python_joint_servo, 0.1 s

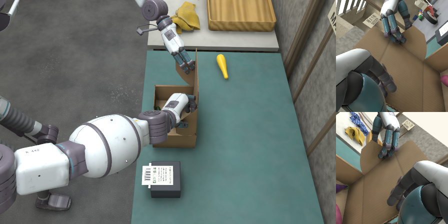R joints 137 47 -132 100 -18 10 94, 806 -137 232, 42 19 -89, 29 90 33, 34, tips 20 30 153, 30 84 154, 6 84 154. L joints 133 48 -129 103 -50 2 123, 804 122 224, 48 -19 -86, -32 87 -37, 39, tips 22 -28 153, 30 -88 155, 5 -87 154. Torso joints 473. Base. Camera 750 -792 1168, -1 58 -81, 100 2 0
right.servo_j([2.384, 0.824, -2.302, 1.745, -0.320, 0.167, 1.643])
right.gripper.move(0.034)
right.move_thumb(0.020, 0.030, 0.153)
right.move_index(0.030, 0.084, 0.154)
right.move_middle(0.006, 0.084, 0.154)
left.servo_j([2.323, 0.844, -2.248, 1.802, -0.867, 0.033, 2.151])
left.gripper.move(0.039)
left.move_thumb(0.022, -0.028, 0.153)
left.move_index(0.030, -0.088, 0.155)
left.move_middle(0.005, -0.087, 0.154)
torso.move(0.473)
base.move(0.000, 0.000, 0.000)

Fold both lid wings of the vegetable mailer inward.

right.servo_j([2.458, 0.770, -2.408, 1.805, -0.302, 0.020, 1.699])
right.gripper.move(0.033)
right.move_thumb(0.021, 0.032, 0.153)
right.move_index(0.030, 0.085, 0.154)
right.move_middle(0.006, 0.085, 0.153)
left.servo_j([2.485, 0.701, -2.511, 1.856, -0.725, -0.185, 2.135])
left.gripper.move(0.038)
left.move_thumb(0.024, -0.029, 0.152)
left.move_middle(0.005, -0.088, 0.154)
torso.move(0.474)
